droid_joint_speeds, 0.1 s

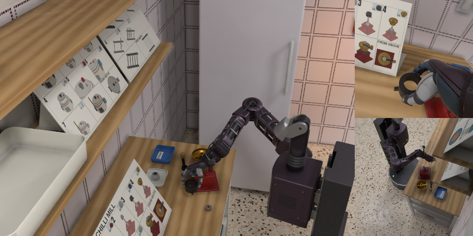R joints 108 37 -111 126 52 -50 113, 461 19 108, -4 46 -88, 100 7 -1, 52, tips 12 7 104, 20 71 106, 5 72 105, -9 36 47, -18 35 43. Torso joints 599. Base. Camera -122 1212 1281, 40 -74 -53, -89 -46 -3

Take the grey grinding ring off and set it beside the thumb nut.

[-0.62, -0.28, -0.03, -0.18, -0.72, -0.14, 0.32, 0.54, 0.000, 0.000, 0.000, 0.000, 0.000, 0.000, 0.000, 0.000, 0.000, 0.000, 0.000, 0.000, 0.000, 0.000, 0.000, 0.015, 0.000, 0.000, 0.00]
